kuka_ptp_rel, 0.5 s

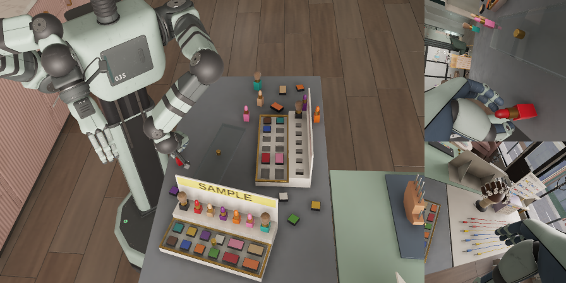R joints 155 39 62 114 73 -16 -19, 462 -189 449, 0 0 -100, 100 0 0, 81, tips 13 -10 103, 18 89 104, 3 90 105, -11 90 102. L joints 96 -10 52 100 66 -40 124, 245 43 64, -33 -18 -93, 49 -87 0, 25, tips 13 -20 104, 19 -58 105, 5 -58 105, -8 -34 55. Torso joints 817. Base. Camera 1184 -269 1120, -62 30 -72, 52 85 -10

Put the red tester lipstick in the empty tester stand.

L: PTP_REL {A1 -1.49, A2 -0.80, A3 -1.36, A4 -1.69, A5 -0.58, A6 0.68, A7 -0.62}
L: GRIP(25.7)
